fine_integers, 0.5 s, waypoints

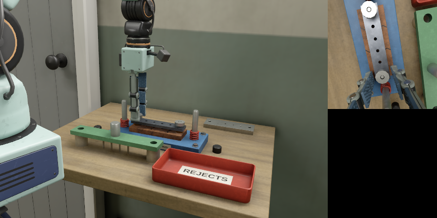R 444 58 81, 0 -1 -100, -92 -39 0, 39. Base. Camera -134 -499 355, 74 59 -31, 63 -77 3
44371,5799,8115,26127,-17356,64,3862,0,0,0

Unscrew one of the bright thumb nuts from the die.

44070,5917,8142,13654,-28316,90,0,2,-1,0
